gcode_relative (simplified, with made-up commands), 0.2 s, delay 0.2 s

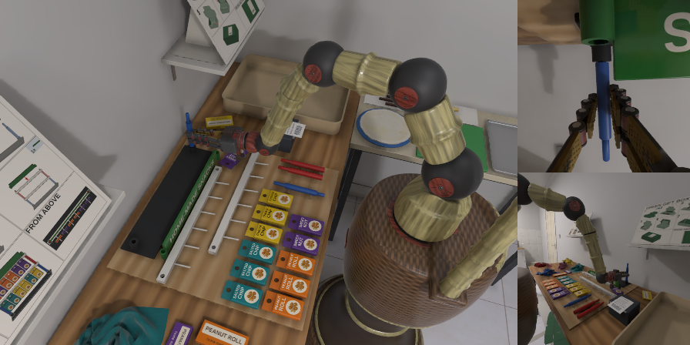R 798 -220 885, 99 -2 -16, 2 100 0, 19. Base. Camera 321 667 1832, 16 -63 -76, -96 -28 2

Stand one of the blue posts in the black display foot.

G91 G1 X0.2 Y-0.1 Z1.0 A0.0 B0.0 C0.0 S0.4
